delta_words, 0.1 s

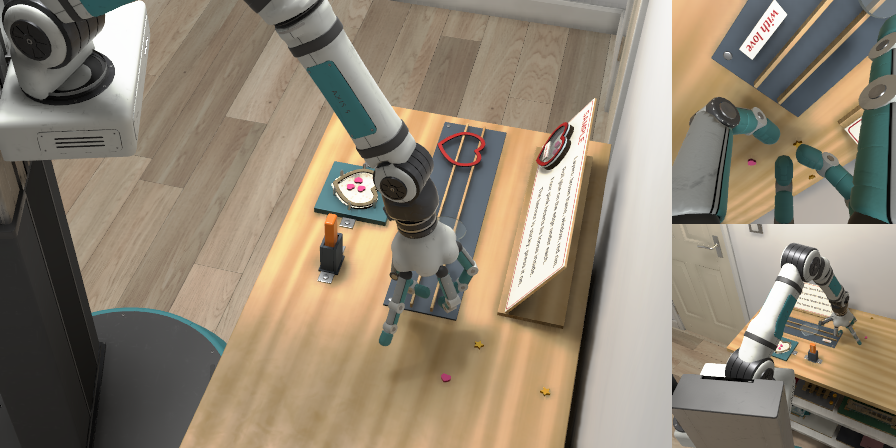R 151 1221 1065, 25 96 -10, 85 -26 -45, 24, tips 0 -20 132, 110 -35 132, 11 16 133, -12 16 133, -111 -36 131. Base. Camera 1273, 0 70 71, 100 1 0

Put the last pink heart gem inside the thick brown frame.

R right 2 down 3 near 40 tipaway 3 cw 4 tipleft 7 open 1t500500500i504499496m500499500r500500500l498499498
